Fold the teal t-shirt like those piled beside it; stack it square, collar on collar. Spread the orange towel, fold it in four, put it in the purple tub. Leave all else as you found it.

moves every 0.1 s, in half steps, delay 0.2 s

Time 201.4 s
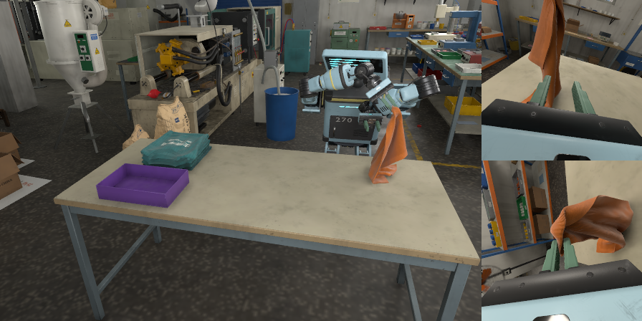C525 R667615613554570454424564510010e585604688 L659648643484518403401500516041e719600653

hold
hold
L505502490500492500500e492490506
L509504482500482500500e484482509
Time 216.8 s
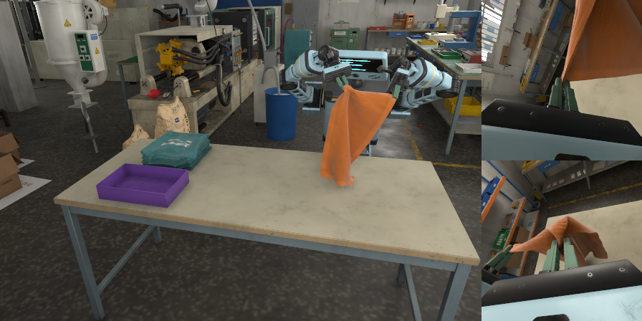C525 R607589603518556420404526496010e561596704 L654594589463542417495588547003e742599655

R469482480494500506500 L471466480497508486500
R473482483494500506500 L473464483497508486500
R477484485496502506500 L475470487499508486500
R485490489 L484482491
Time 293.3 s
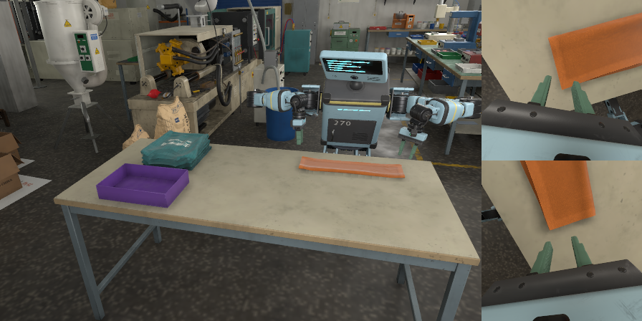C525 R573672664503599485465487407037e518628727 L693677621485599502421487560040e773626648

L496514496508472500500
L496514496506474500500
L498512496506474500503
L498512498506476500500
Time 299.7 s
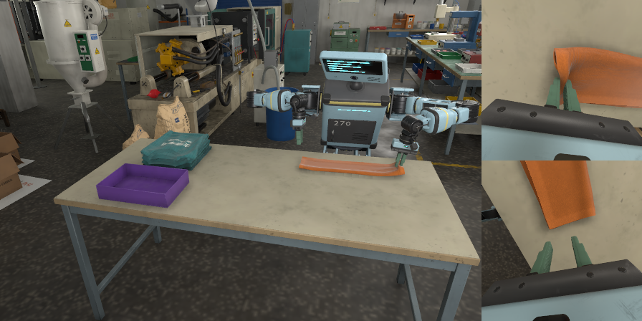C525 R573672664503599485465487407037e517628727 L686686621489599500405490528008e766627642

L488468503498498498500
L490470503496498500500
L490474503
L490478503e490484497
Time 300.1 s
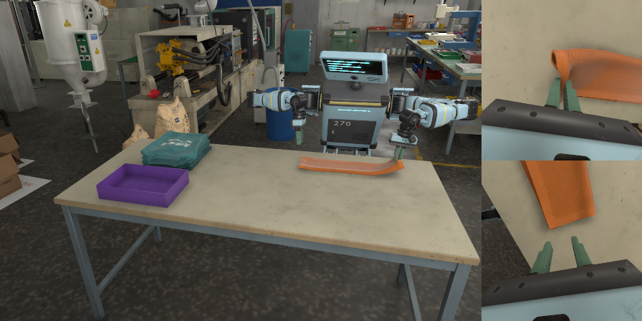C525 R573672664503599485465487407037e517628727 L684680622490599499404491527008e764624641

L494488502e490488497
Le496494500
hold
L500500500
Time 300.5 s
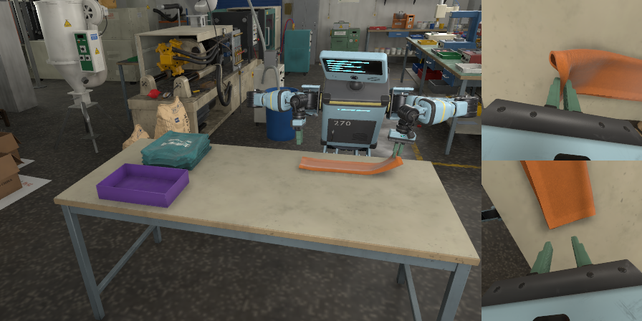C525 R573673664503599485465487407037e517628727 L683677622490599498404491527008e763622641

hold
hold
L496492500497498490500
L492484502493498480500
L486480503493500476500
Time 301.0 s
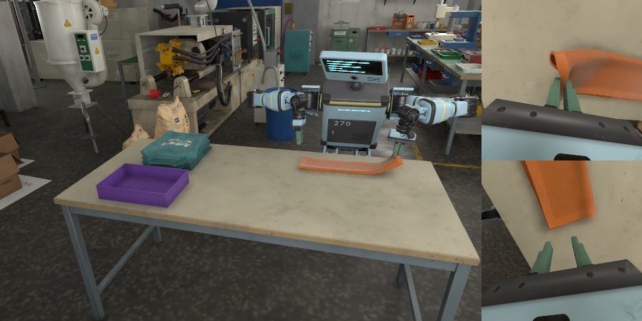C525 R573672664503599485465487407037e517628727 L683677622491600498404492527008e761621640

L486480503493500474500
L486478503491498472500
L484478505492498470500
L482478505492498468500
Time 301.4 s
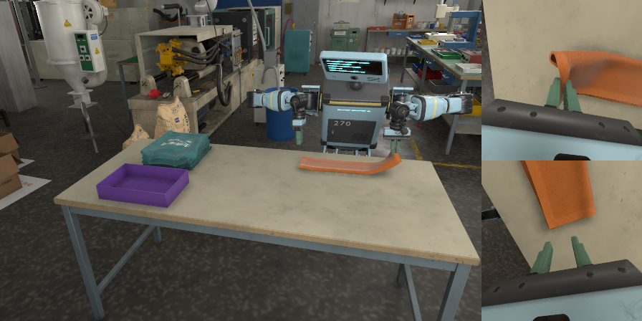C525 R573672664503599485465487407037e517628727 L680673623509599493404511527008e749614636

L482480505492500468500
L482480505492500468500e420468496
L480482505494500468500e418470500
L480482505494500468500e417464508
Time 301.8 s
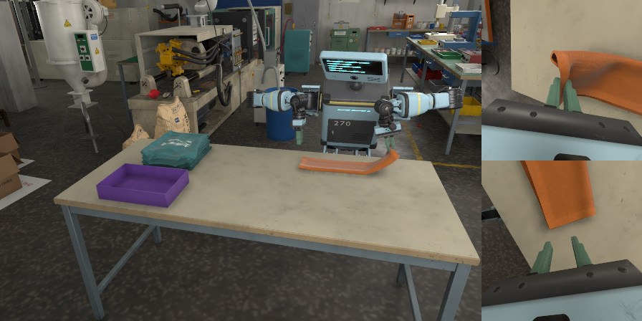C525 R573672664503599485465487407037e517628727 L676668624533593487410535524009e732608634

L482484505494498468500e419462514
L482484505493498472500e425470516
L482486505493500474500e429476518
L484490505495500476500e435476521
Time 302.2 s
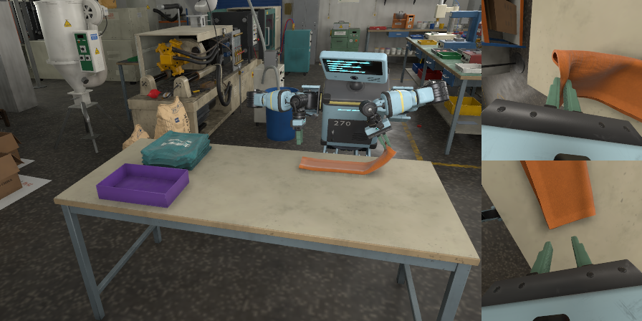C525 R573672664503599485465487407037e517628727 L672664625555582483421557521009e714600636

L486490503495500478500e443484519
L492494502
L498500502498500496500
hold
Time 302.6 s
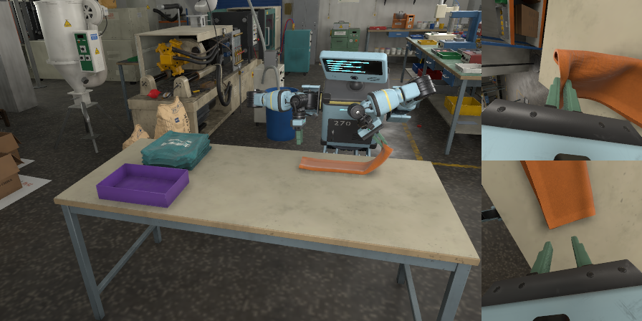C525 R573673664503599485465487407037e517629727 L668662626568571480432571519009e703597640

hold
hold
B500498500
B500495500
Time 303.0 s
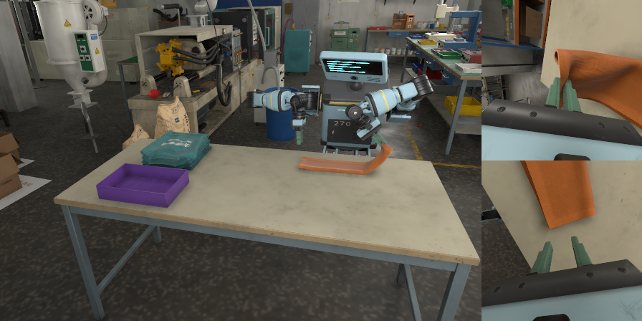C525 R573672664503599485465487407037e517628727 L668662626568570480432571518009e703597640

B500490500
B500485500
B500481500
B500478500
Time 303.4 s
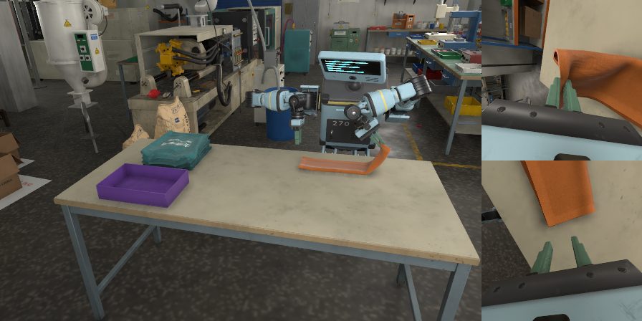C525 R569672665503599485465487407037e514628728 L664662627568571480432571519009e699597641

B500475500
B500471500
B500468500
B500466500
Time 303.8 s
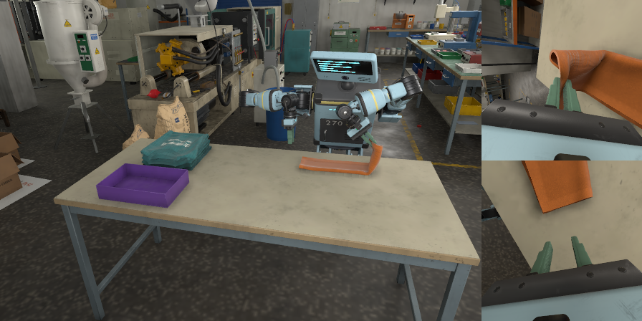C525 R557672668503599485465487407037e503628731 L652662631568571480432571519009e688597644

B500464500
B499464500
B499463500
B500463499
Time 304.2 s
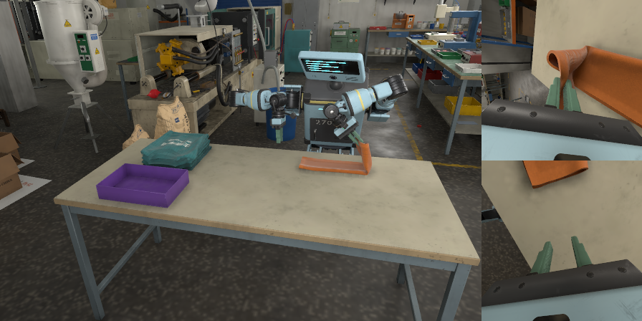C525 R544672672503599485465487407037e488628736 L639662634568570480432571519009e674597648

B500463499
L500500498 B500464500
B500465500
B500467500
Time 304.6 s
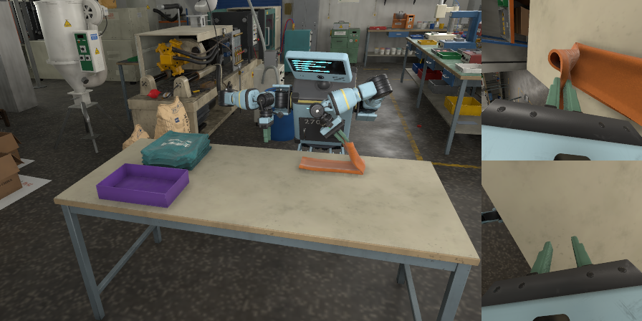C525 R528672677503599485464487407037e473628740 L623662639568570480432571519008e658597653

B500470500
B500474500
B500477500
B500480500
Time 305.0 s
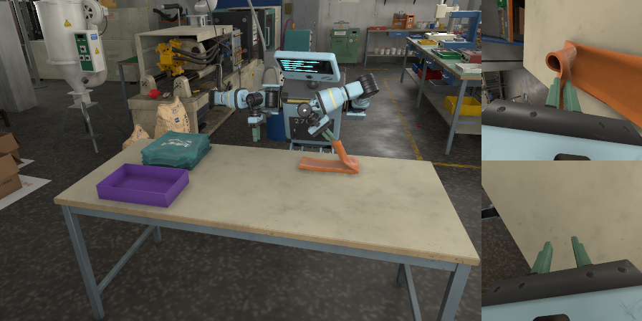C525 R515672681503599485464487407037e460628744 L610662643568570480432571519009e645597656

B500484500
B500489500
B500493500
hold
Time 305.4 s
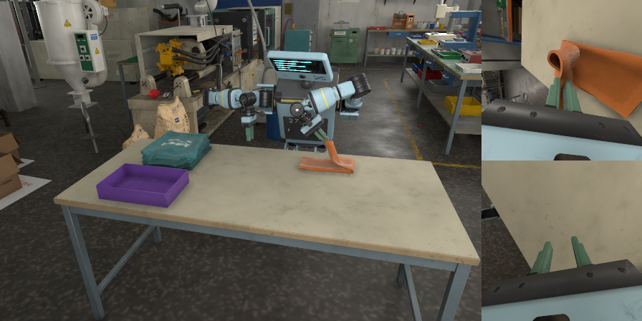C525 R508673683503599485464487407037e453628746 L603662645568570480432571519009e638597658

hold
hold
hold
hold
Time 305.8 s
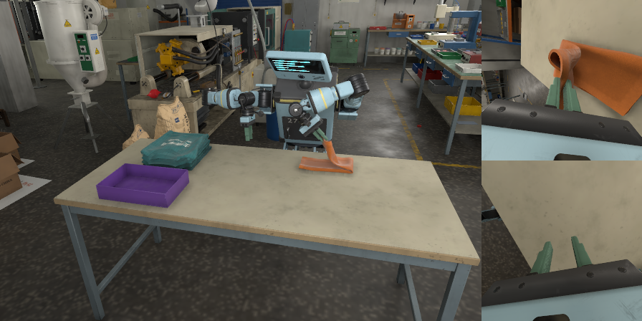C525 R508672683503599485464487407037e452628746 L603662645568570480432571519009e637597658

hold
hold
L492508502
L484514505
L480520505500500498500
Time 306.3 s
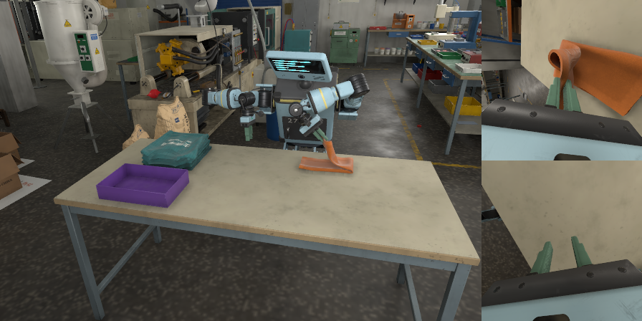C525 R508672683503599485464487407037e452628746 L602662645568571480432571519009e637598658

L478522505e468502508
L478524507e463496514
L476524507500500500500e467502510
L476528507e470514504
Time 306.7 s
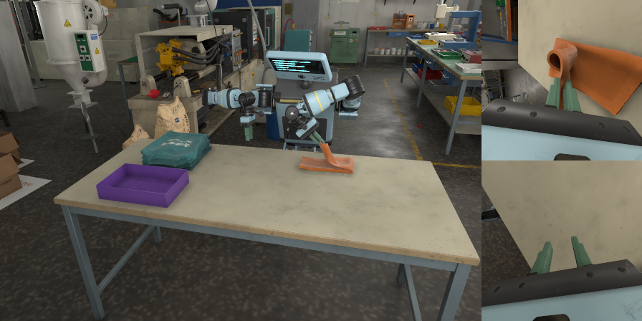C525 R507672683503599485464487407037e452628746 L597667646569570480433572519008e630599660

L478530507
L480530505500500498500
L480530505
L480532507
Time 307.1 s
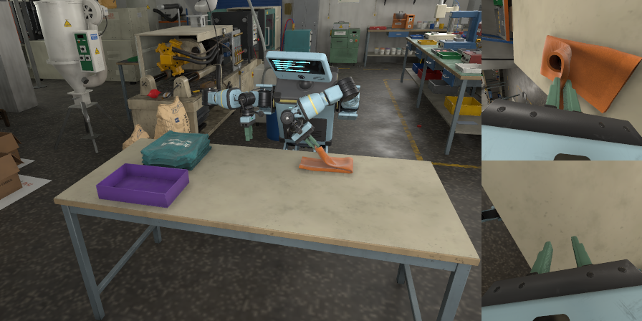C525 R507672683503599485464487407037e452629746 L592673647569569480433572519008e624603660

L482530505
L486530503500500498500
L486528505
L488526503
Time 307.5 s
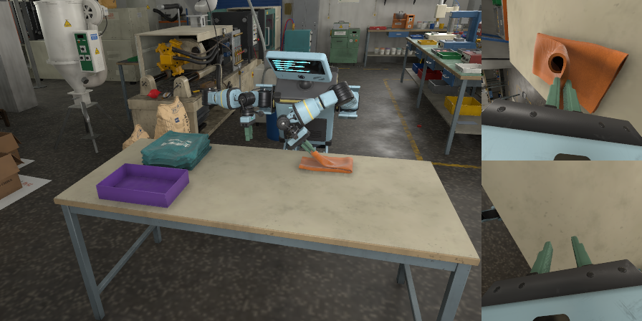C525 R507672683503599485464487407037e452629746 L588680648570569480434573519008e618608660

L490522503
L494514502
hold
L500500500
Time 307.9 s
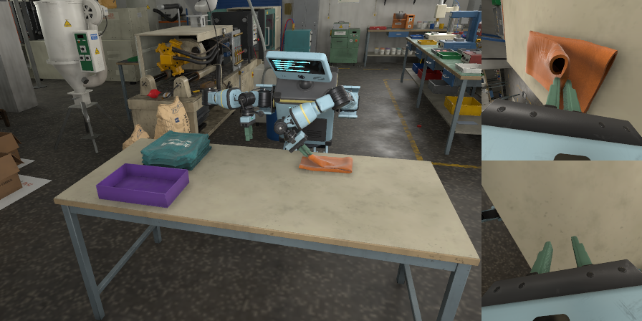C525 R507672683503599485464487407037e452629746 L586685649570568480434573519008e616612660

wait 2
L494502502500500502500
L488506503502500504500
L484508505502500504500
L484508505502500506500
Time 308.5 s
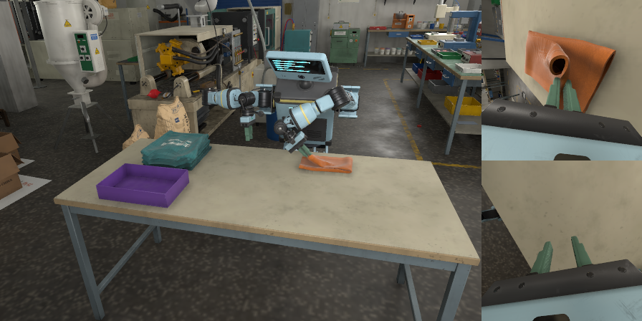C525 R507672683503599485464487407037e452629746 L585685649569569480433572519008e615612660

L484508505502500506500
L486506503502500504500
L490504501
L496502500500500502500
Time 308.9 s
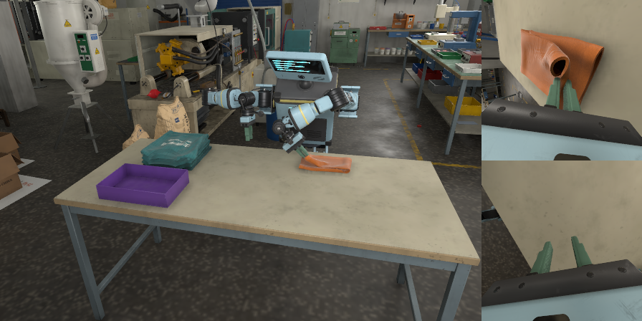C525 R507672683503599485464487407037e452629746 L582687650567572481431569520009e614614661

L500500500
hold
L500500500500500500510
hold
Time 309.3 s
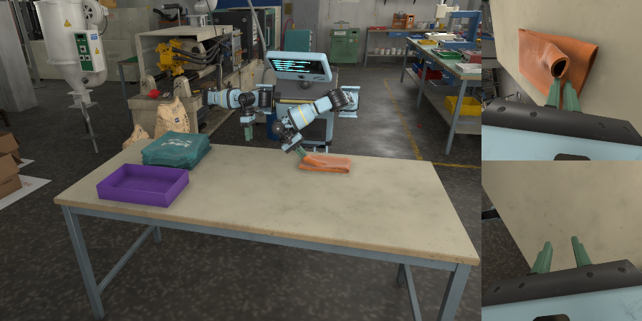C525 R507672683503599485464487407037e452629746 L581687650566573481430568520009e614614660

L500500500500500500510
hold
L500500500500500500511
hold
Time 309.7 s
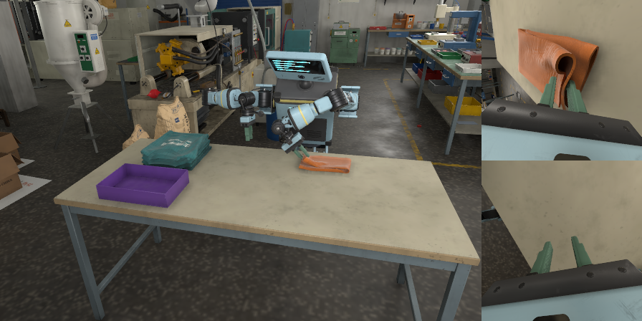C525 R507672683503599485464487407037e452629746 L581687650566573481430568520022e614614660

hold
hold
L492492502500500502500
L482484505502502504500
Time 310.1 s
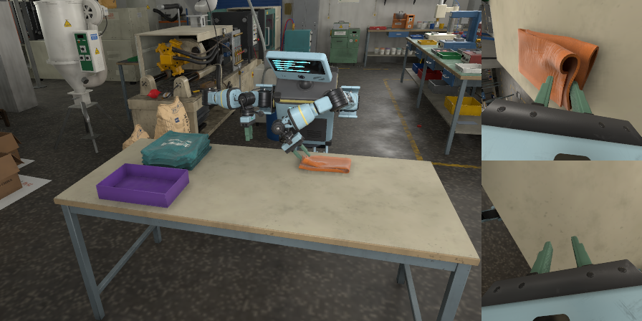C525 R507672683503599485464487407037e452629746 L581687650566573481430568520033e614614660

L480478505502502506500
L482476503502500508500
L488472501501500512500
L494470502501500516500
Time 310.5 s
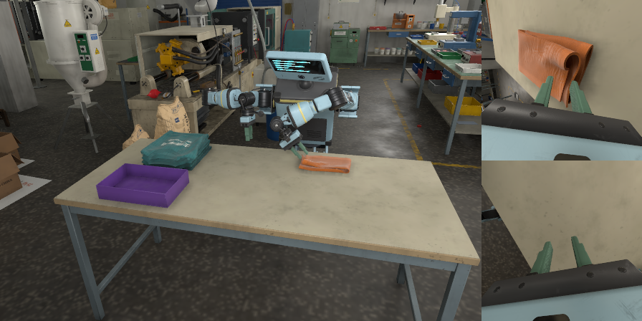C525 R507672683503599485464487407037e452629746 L577683651562576482427565521033e614612661

L498468502501500518500
L498468502501500518503
L498466502501502520500
L498466504501502518500
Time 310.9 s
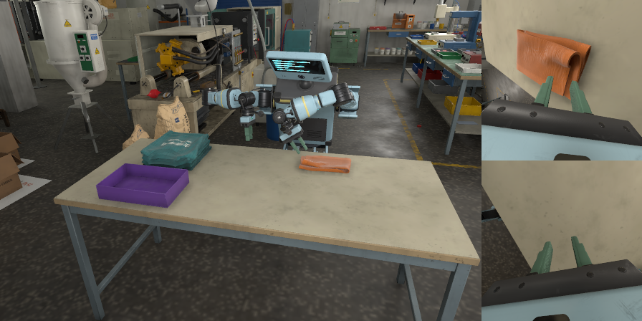C525 R507672683503599485464487407037e452629746 L576676651552584482419555521035e620606660

L498466504501500518500
L500468504499500516500
L500470504499500514500
L500472504501500512500
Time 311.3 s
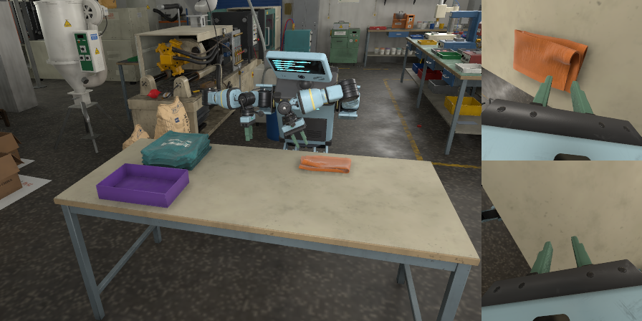C525 R507672683503599485464487407037e452629746 L576669652540590482413543522036e628602659

L500484502502500508500
hold
hold
L503500480502500502507
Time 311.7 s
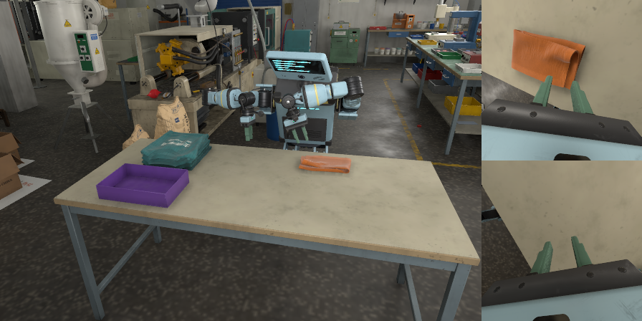C525 R507672683503599485464487407037e452629746 L576665653534592482410537522036e632600659

L506500460502500506514e518502493
L507502448504500508500
L507502446503502510509
L509504444505502510500
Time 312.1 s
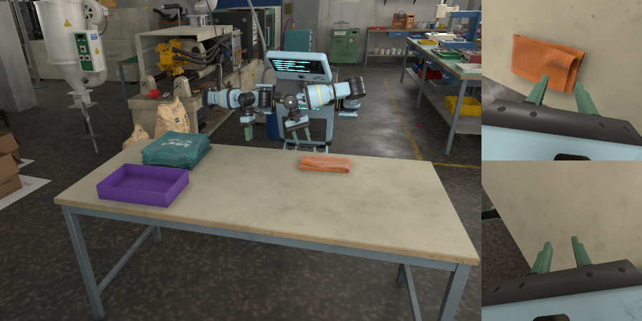C525 R507672683503599485464487407037e452628746 L577665644530594484408533523057e635601657

L511504442505500510509
L513506441505500510500
L513506439503502512509e527512489
L513506439503502512500
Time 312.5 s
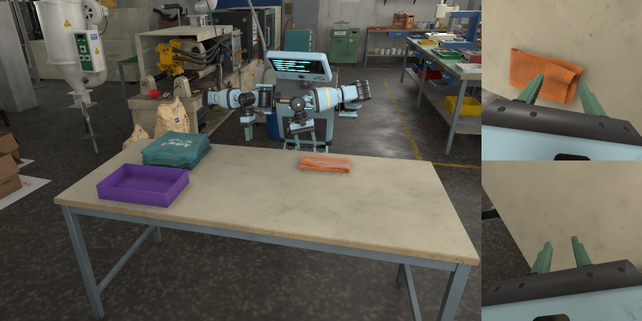C525 R507672683503599485464487407037e452629746 L579666633523597487407525525068e641605654

L515508441505500512510
L519516439507500512500
L523520437505500510509
L527528437505500510500
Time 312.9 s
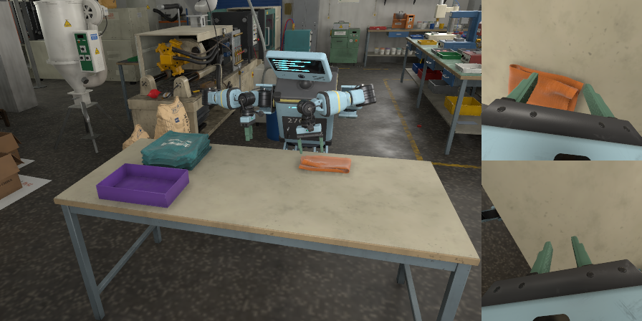C525 R507672683503599485464487407037e452628746 L583668620514599492405515526087e647609651

L527534439505500512508
L525540445507500510500
L518542453507500510506
L512544465505500510500e506526494
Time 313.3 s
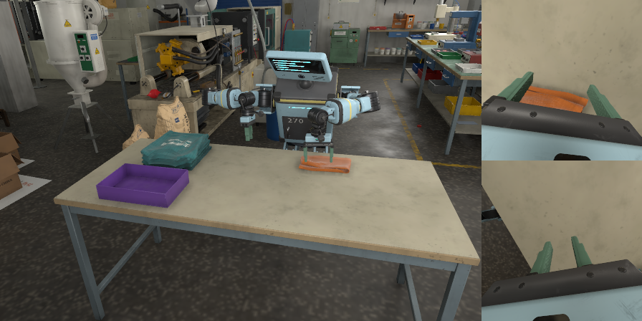C525 R507672683503599485464487407037e452628746 L589676607506600497404506527104e651617649

L505544476504500508500
L503546484
L501550490
L498550492
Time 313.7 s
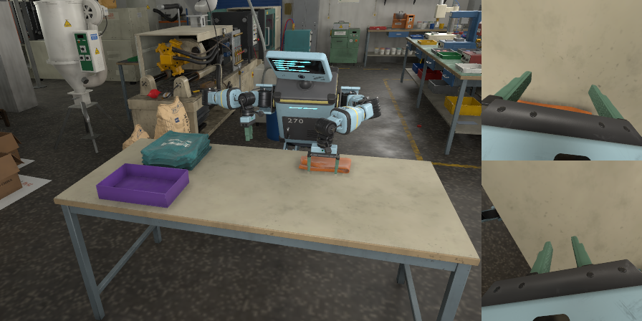C525 R507672683503599485464487407037e452628746 L591686601500600500404500527110e651624647

L498546496
L500528498
L500508498
hold
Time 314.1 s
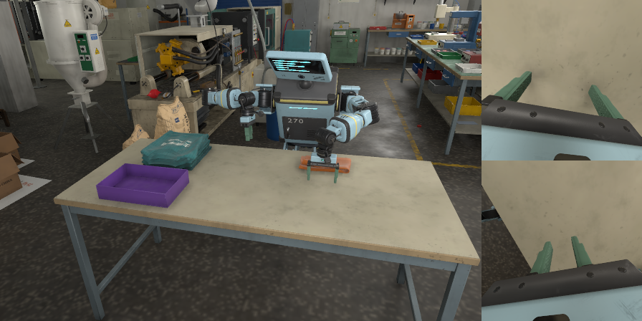C525 R507672683503599485464487407037e452628746 L591695600500600500404500527110e650629647

hold
B499500500
B492500500
B482500500
B477500500
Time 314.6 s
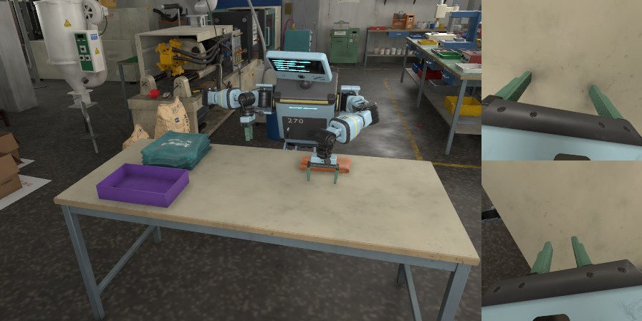C525 R508673683503599485464487407037e452628747 L591695600500600500404500527110e651629648

B483500500
hold
B499500500
B500500500
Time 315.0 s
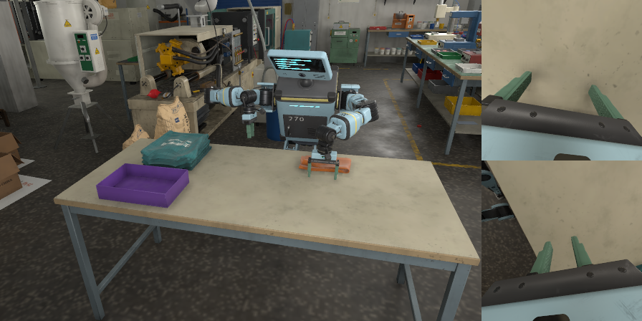C525 R510672692503599484464486408037e454628754 L593694609500600499404500527110e653629655

B498500500
B496500500
B494500500
B494500500
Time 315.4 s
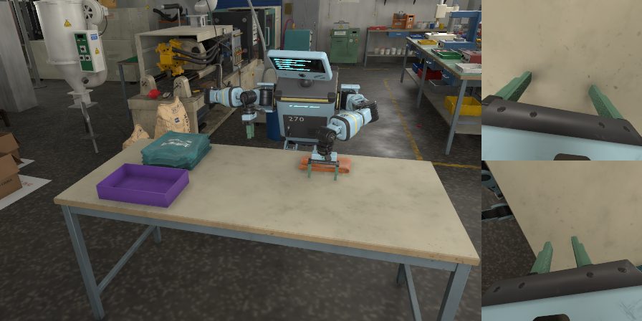C525 R510672692503599485464487407037e455628755 L593695609500600500404500527110e653629655

B493500500
B492500500
B492500500
B491500500
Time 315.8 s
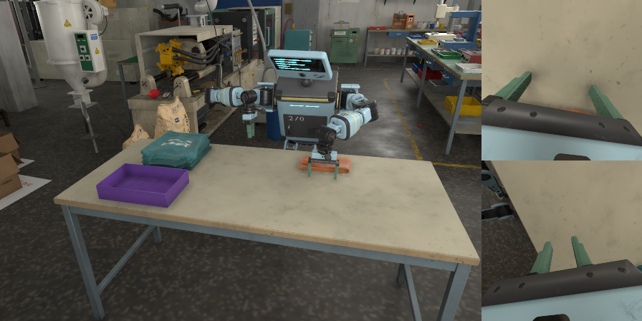C525 R511672694503599485464487407037e455628758 L594695611500600500404500527110e654629658

B490500500
B490500500
B490500500
B490500501
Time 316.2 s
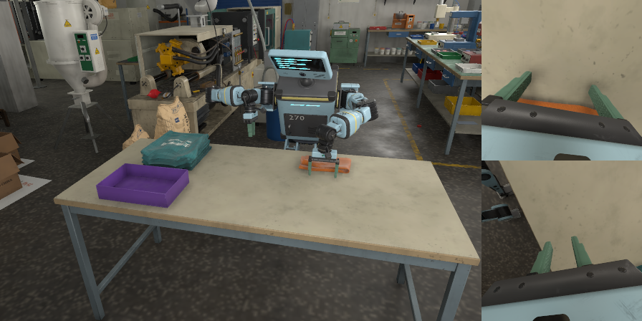C525 R512672699503599485464487407037e457628762 L595695616500600500404500527110e655629662

B490500501
B489500500
B489500500
B490500500
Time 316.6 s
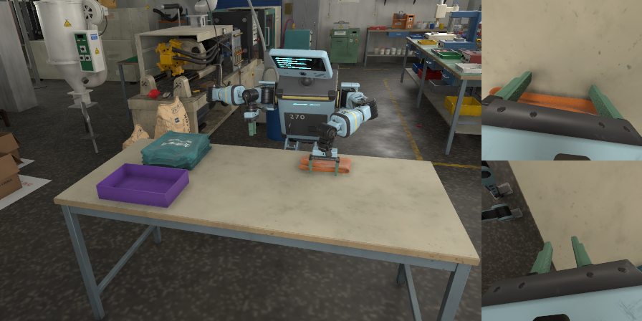C525 R513672703503599485465487407037e458628766 L596695620500600500404500527110e656629667

B490500500
B490500500
B491500500
B492500500
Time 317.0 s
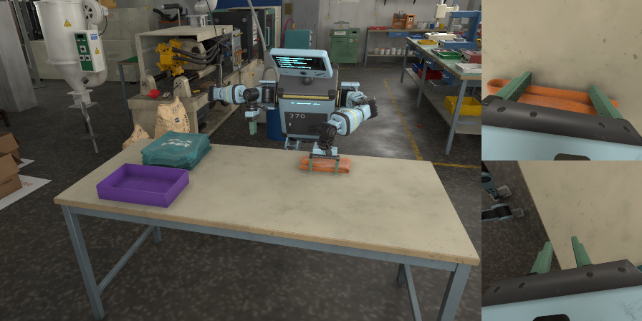C525 R514672707503599485465487407037e459628770 L598695624500600500404500527110e657629671

B492500500
B492500500
B493500500
B494500500
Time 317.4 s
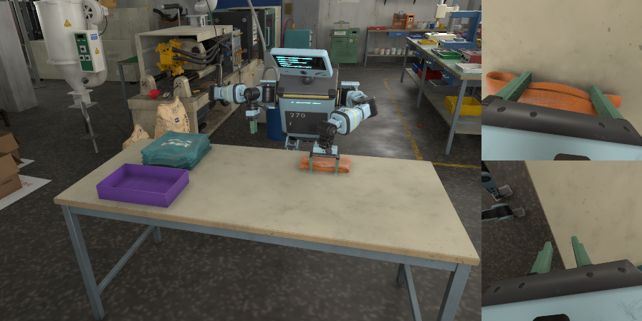C525 R515672710503599485465487407037e460628774 L599695628500600500404500527110e658629675

B495500500
B496500500
hold
B498500500
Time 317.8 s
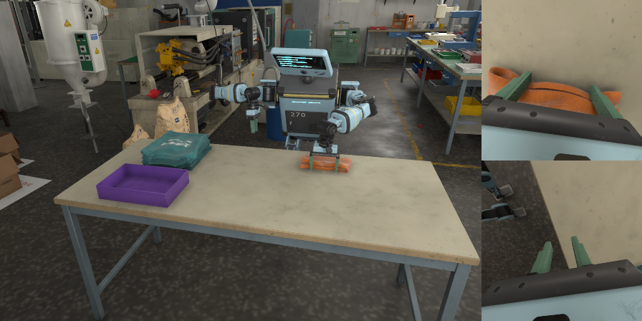C525 R516672713503599485465487407037e461628776 L599695630500600500404500527110e659629677

hold
hold
hold
hold
